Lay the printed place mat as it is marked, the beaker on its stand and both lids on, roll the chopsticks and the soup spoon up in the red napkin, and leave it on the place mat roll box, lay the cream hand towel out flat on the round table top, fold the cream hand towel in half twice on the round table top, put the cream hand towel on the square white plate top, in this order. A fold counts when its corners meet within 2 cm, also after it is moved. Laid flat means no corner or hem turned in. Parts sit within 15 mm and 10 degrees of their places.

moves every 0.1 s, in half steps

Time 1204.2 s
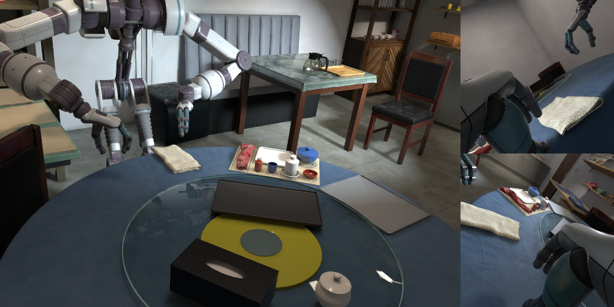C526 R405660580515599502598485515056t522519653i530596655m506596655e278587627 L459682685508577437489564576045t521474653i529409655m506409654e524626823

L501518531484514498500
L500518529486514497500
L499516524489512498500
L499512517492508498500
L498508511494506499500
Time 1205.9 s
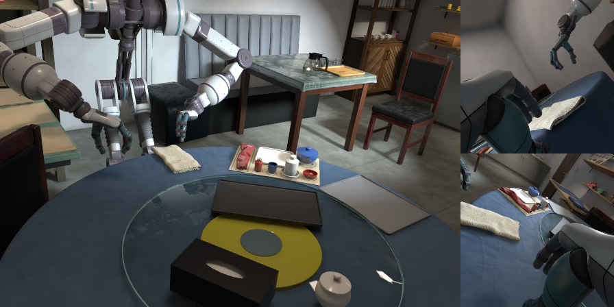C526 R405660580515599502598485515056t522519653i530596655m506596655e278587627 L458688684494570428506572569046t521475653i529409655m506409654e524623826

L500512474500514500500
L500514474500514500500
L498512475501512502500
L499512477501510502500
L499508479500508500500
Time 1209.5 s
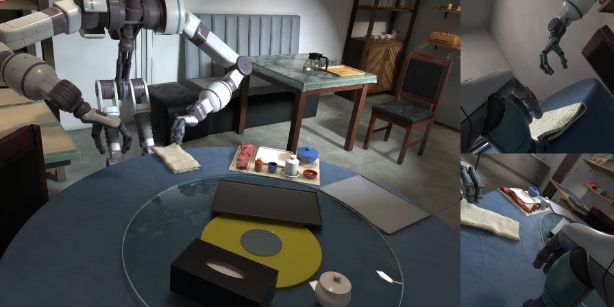C526 R405660580515599502598485515056t522519653i530596655m506596655e278587627 L455688666485570430515572568038t521471653i530413654m506412655e524632813

L500498500t500500501i500501500m500501500
Lt500498500i500501500m500501500
Lt500493498i500504499m500503499
Lt500499500i500501500m500503500
Lt500497500i500501500m500501500
L498498501t500503501i500498501
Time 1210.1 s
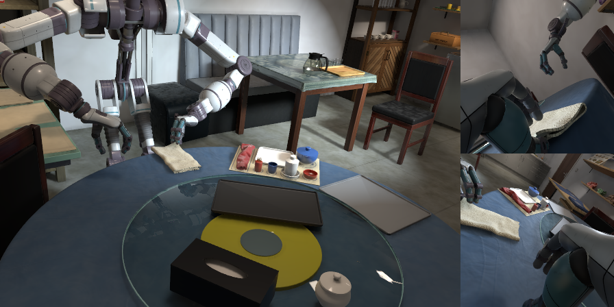C526 R405660580515599502598485515056t522519653i530596655m506596655e278587627 L455688666485570430515572568029t521466653i530417654m506415654e524632813

hold
Lt500496500i500503500m500502500
Lt500499500i500501500m500501500
Lt500499500i500501500
Lt500502500m500501500
Lt500500501i500501500
Lt500501500i500501500m500499500
L499498503t500495499i500503499m500501500
Lt500499500i500501500
Lm499500500
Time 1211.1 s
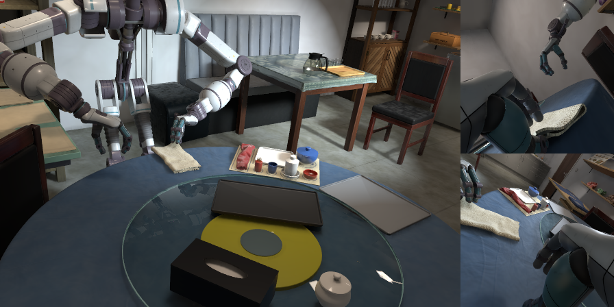C526 R405660580515599502598485515056t522519653i530596655m506596655e278587627 L454688666485570430515572568024t521463653i530420654m506417654e524631813

Lt500495499i500503500m500501500
Lt501489497i500507498m500503499
Lt500501500i500500501m500503500
Li500497501
Lm500500501
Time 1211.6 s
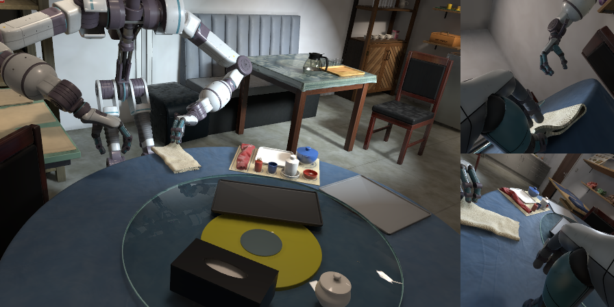C526 R405660580515599502598485515056t522519653i530596655m506596655e278587627 L454688666485570430515572568021t521462653i530421655m506420654e524631813

hold
hold
L501500502t500498500i500502500m500501500
L501500504t501495499i500504499m500502499
L502500506t500497500i500503500m500503500
L502500506t500497500i500502500m500501500
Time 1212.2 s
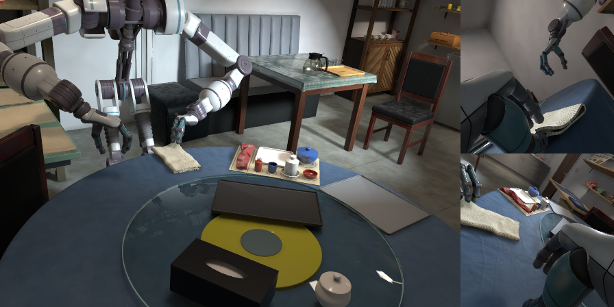C526 R405660580515599502598485515056t522519653i530596655m506596655e278587627 L455688667484570430515572568018t522461653i530423654m506422654e524631814

Lt500502500i500500501
L502502503t500498500i500503500m500503500
L502504503t500499500i500501500m500501500
Lt500495499i500504498m500502499
L499502503t500500501i500503500m500502500
